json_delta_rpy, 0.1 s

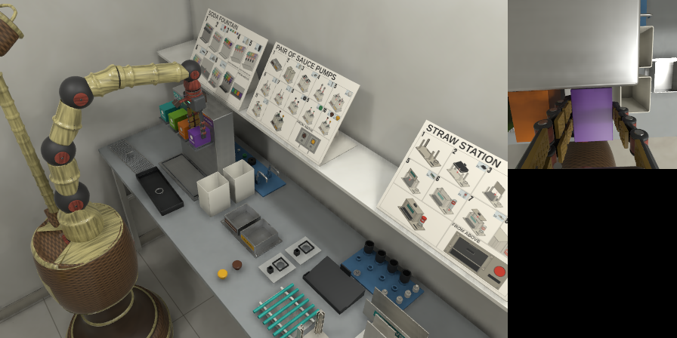R 583 -69 332, 1 -1 -100, -1 -100 1, 53. Base. Camera -141 -1387 1398, 46 60 -65, 79 -62 -2

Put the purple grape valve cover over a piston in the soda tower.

{"arm": {"position": {"x": -0.3, "y": 0.1, "z": -0.6}, "grip": 0.36}}
